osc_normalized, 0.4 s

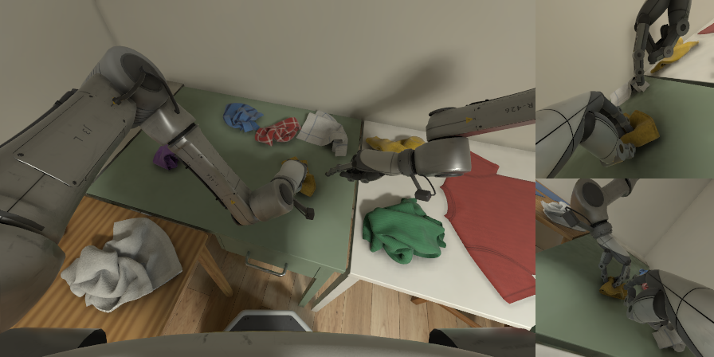R 517 -242 851, 12 21 -97, 47 85 24, 0, tips 27 86 102, 31 119 131, 5 43 70, -11 41 64. L 547 -94 804, 32 -13 -94, -87 36 -35, 17, tips 16 -33 134, 25 -65 136, 7 -67 135, -11 -64 132. Base. Head 0 53. Camera 129 -2 1395, 59 0 -80, 0 -100 0

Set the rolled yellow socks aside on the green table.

[0.000, 0.000, 0.000, 0.000, 0.000, 0.000, 1.00, 0.000, 0.000, 0.000, 0.000, 0.000, 0.000, 0.000, 0.000, 0.000, 0.000, 0.000, 0.000, 0.019, -0.006, 0.001, 0.000, 0.000, 0.000, 0.99, 0.003, -0.026, 0.001, -0.004, 0.027, 0.001, 0.000, -0.011, -0.005, 0.000, 0.048, -0.004, 0.000, 0.000, 0.000, 0.000, 0.000]
